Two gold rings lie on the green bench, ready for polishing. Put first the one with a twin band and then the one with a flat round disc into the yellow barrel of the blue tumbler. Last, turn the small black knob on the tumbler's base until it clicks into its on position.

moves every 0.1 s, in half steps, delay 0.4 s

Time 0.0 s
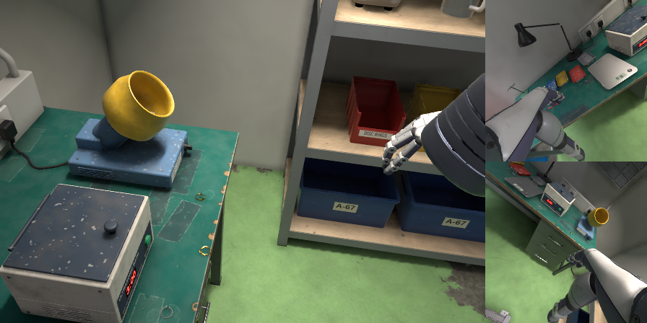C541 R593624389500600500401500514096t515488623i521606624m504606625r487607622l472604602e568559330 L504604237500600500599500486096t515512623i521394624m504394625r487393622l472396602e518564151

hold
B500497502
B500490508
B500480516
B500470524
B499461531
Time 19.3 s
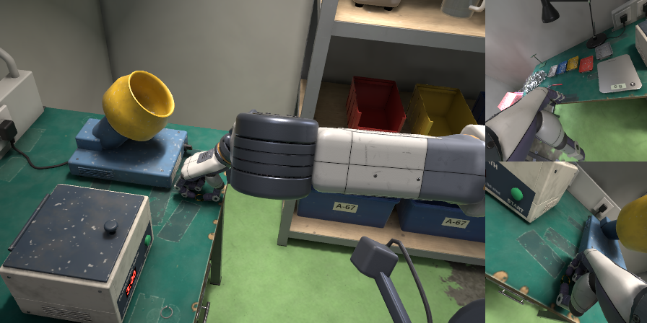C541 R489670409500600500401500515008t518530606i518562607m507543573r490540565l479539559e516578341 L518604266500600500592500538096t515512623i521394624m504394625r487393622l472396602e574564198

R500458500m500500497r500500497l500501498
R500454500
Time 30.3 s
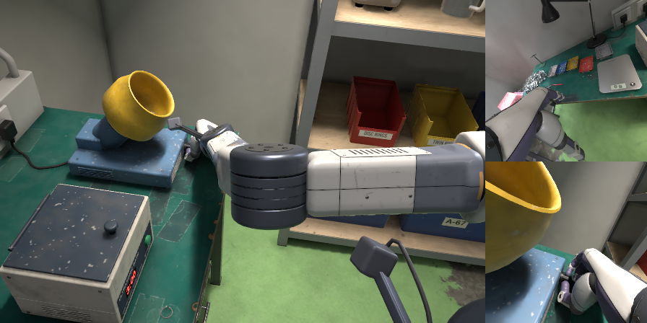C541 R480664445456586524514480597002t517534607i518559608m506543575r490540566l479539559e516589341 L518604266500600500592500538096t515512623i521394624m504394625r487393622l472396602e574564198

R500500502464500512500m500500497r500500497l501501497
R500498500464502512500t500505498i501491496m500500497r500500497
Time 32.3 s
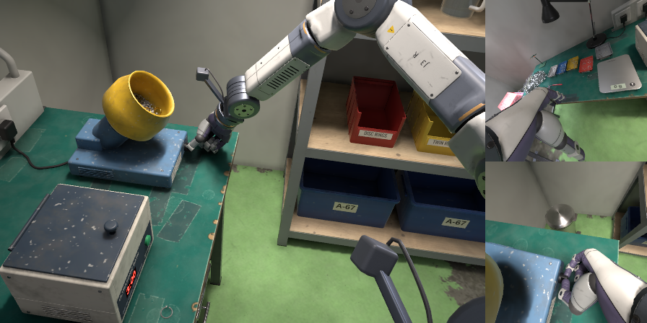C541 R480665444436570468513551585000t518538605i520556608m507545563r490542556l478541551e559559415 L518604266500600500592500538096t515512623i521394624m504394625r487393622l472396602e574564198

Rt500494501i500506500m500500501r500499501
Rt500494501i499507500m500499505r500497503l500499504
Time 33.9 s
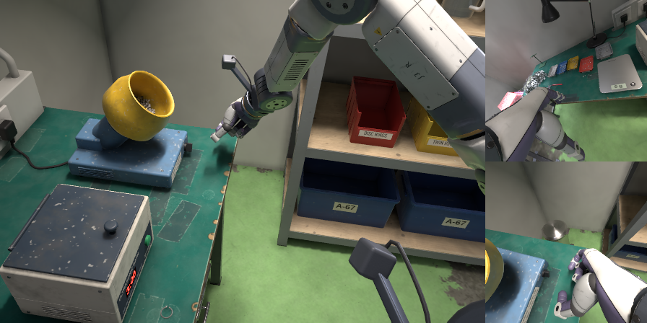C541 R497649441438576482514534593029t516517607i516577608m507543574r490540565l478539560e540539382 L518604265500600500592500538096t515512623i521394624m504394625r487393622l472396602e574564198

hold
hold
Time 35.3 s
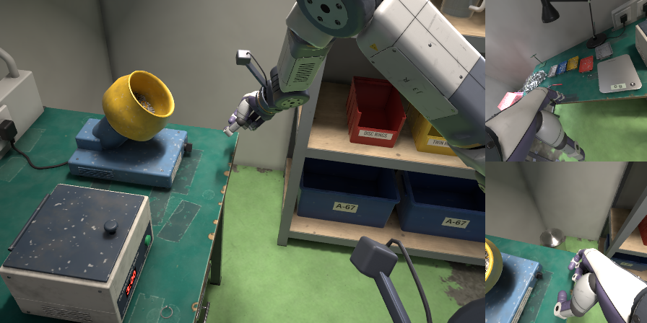C541 R502644441438578488514526595029t516517607i516577608m507543574r490540566l479539560e536538372 L518604266500600500592500538096t515512623i521394624m504394625r487393622l472396602e574564198

hold
hold
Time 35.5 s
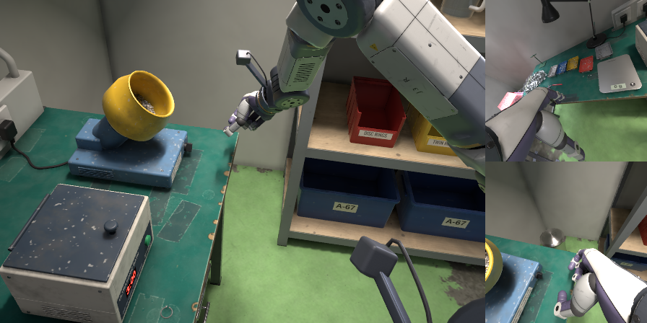C541 R502644441438578488514526595029t516517607i516577608m507543574r490540566l479539560e536538372 L518604266500600500592500538096t515512623i521394624m504394625r487393622l472396602e574564198

hold
hold
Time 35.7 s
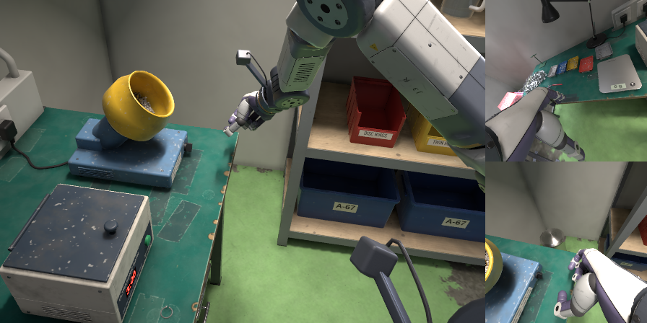C541 R502644441438578488514526595029t516517607i516577608m507543574r490540566l479539560e536538372 L518604266500600500592500538096t515512623i521394624m504394625r487393622l472396602e574564198

hold
hold
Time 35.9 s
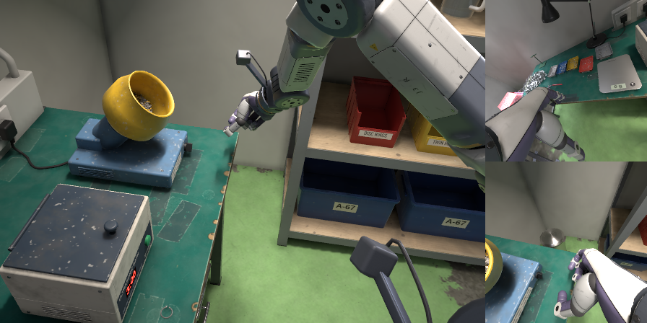C541 R502644441438578488514526595029t516517607i516577608m507543574r490540566l479539560e536538372 L518604266500600500592500538096t515512623i521394624m504394625r487393622l472396602e574564198

hold
hold
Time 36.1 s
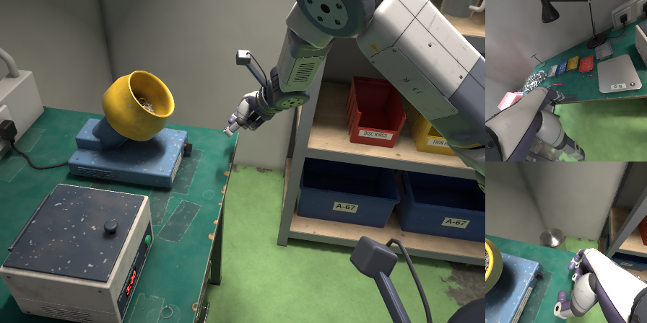C541 R502644441438578488514526595029t516517607i516577608m507543574r490540566l479539560e536538372 L518604266500600500592500538096t515512623i521394624m504394625r487393622l472396602e574564198

hold
hold
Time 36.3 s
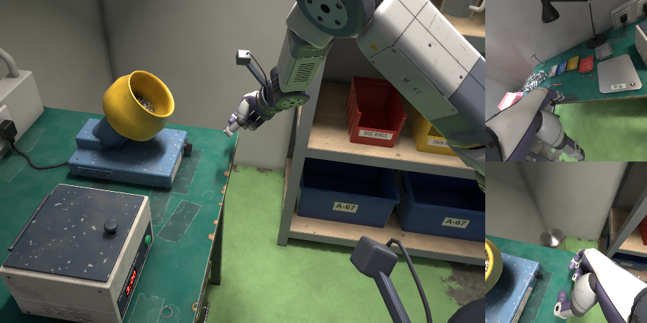C541 R502644441438578488514526595029t516517607i516577608m507543574r490540566l479539560e536538372 L518604266500600500592500538096t515512623i521394624m504394625r487393622l472396602e574564198

hold
hold
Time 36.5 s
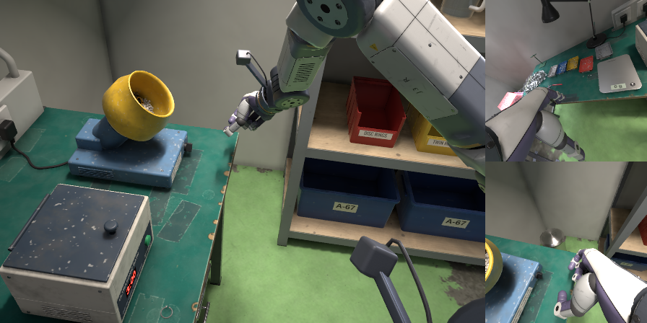C541 R502644441438578488514526595029t516517607i516577608m507543574r490540566l479539560e536538372 L518604266500600500592500538096t515512623i521394624m504394625r487393622l472396602e574564198

hold
hold
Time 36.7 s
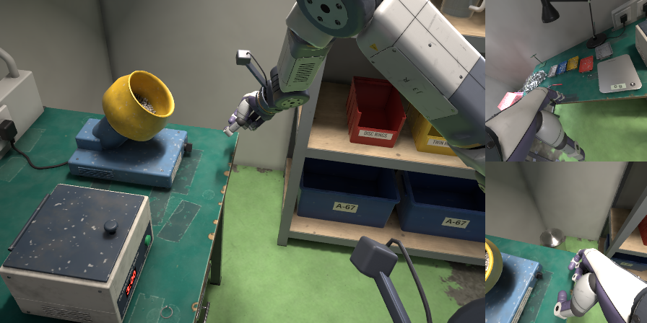C541 R502644441438578488514526595029t516517607i516577608m507543574r490540566l479539560e536538372 L518604266500600500592500538096t515512623i521394624m504394625r487393622l472396602e574564198

hold
hold
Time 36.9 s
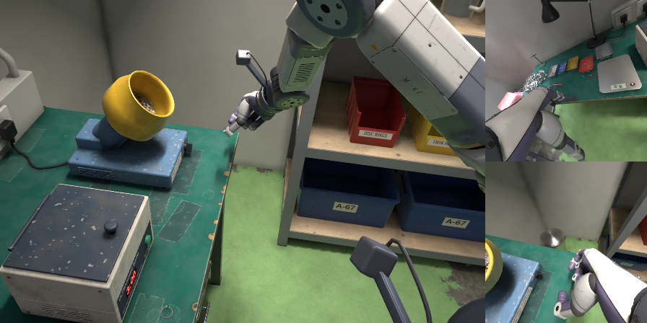C541 R502644441438578488514526595029t516517607i516577608m507543574r490540566l479539560e536538372 L518604266500600500592500538096t515512623i521394624m504394625r487393622l472396602e574564198

hold
hold
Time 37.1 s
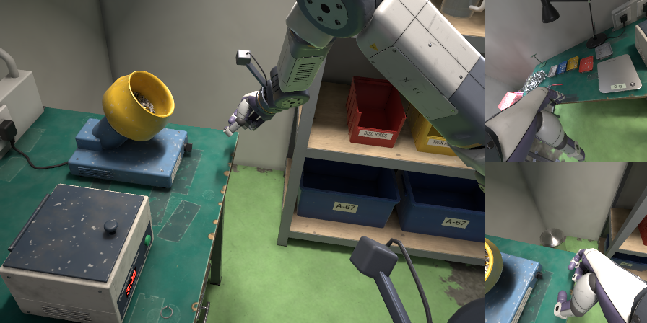C541 R502644441438578488514526595029t516517607i516577608m507543574r490540566l479539560e536538372 L518604266500600500592500538096t515512623i521394624m504394625r487393622l472396602e574564198

hold
hold
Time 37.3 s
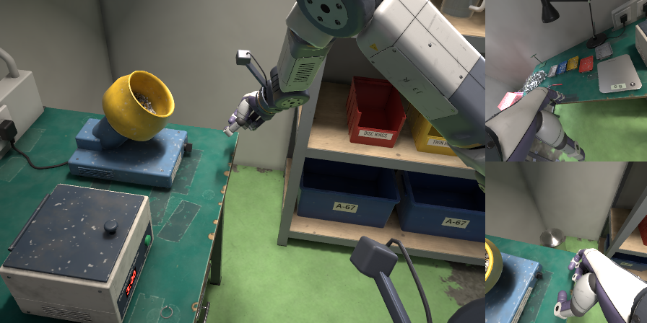C541 R502644441438578488514526595029t516517607i516577608m507543574r490540566l479539560e536538372 L518604266500600500592500538096t515512623i521394624m504394625r487393622l472396602e574564198

hold
hold
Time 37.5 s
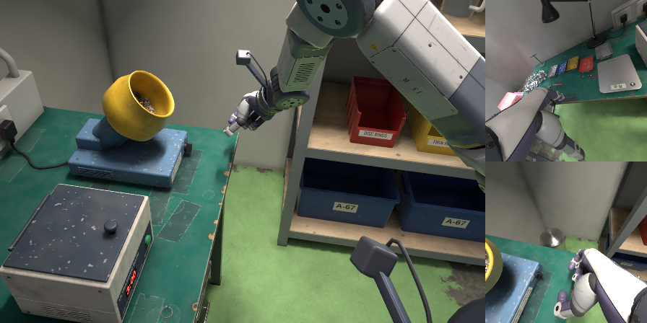C541 R502644441438578488514526595029t517517607i516577608m507543574r490540566l479539560e536538372 L518604266500600500592500538096t515512623i521394624m504394625r487393622l472396602e574564198

hold
hold
